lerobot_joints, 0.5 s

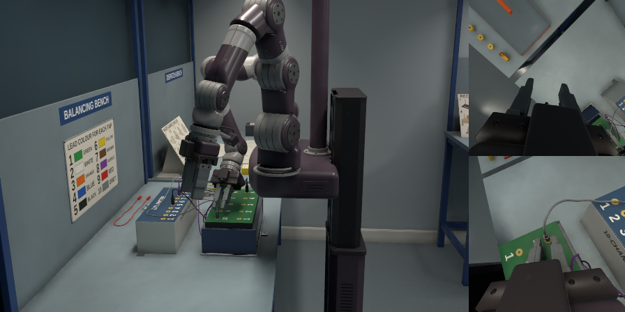R joints -19 23 55 123 -44 -57 -20, 252 14 146, 17 67 -72, 97 -25 -1, 19. L joints 58 -2 13 128 13 28 -34, 247 445 338, 21 14 -97, 58 -82 1, 50. Torso joints 856. Base. Camera 9 1536 696, 12 -96 -24, -99 -12 -2
{"right_j1.pos": -18.7, "right_j2.pos": 23.4, "right_j3.pos": 54.9, "right_j4.pos": 122.5, "right_j5.pos": -43.7, "right_j6.pos": -57.4, "right_j7.pos": -20.0, "right_grip.pos": 20, "left_j1.pos": 58.3, "left_j2.pos": -2.1, "left_j3.pos": 13.3, "left_j4.pos": 127.7, "left_j5.pos": 13.4, "left_j6.pos": 28.3, "left_j7.pos": -34.1, "left_grip.pos": 53, "t1.pos": 855.6, "forward.pos": 0.0, "left.pos": 0.0, "turn_left.pos": 0.0}

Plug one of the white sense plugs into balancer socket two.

{"right_j1.pos": 5.3, "right_j2.pos": -1.1, "right_j3.pos": 42.8, "right_j4.pos": 137.7, "right_j5.pos": -80.0, "right_j6.pos": -41.2, "right_j7.pos": -8.1, "right_grip.pos": 20, "left_j1.pos": 58.2, "left_j2.pos": -3.1, "left_j3.pos": 15.3, "left_j4.pos": 126.4, "left_j5.pos": 13.1, "left_j6.pos": 28.6, "left_j7.pos": -33.6, "left_grip.pos": 53, "t1.pos": 855.2, "forward.pos": 0.0, "left.pos": 0.2, "turn_left.pos": 0.0}
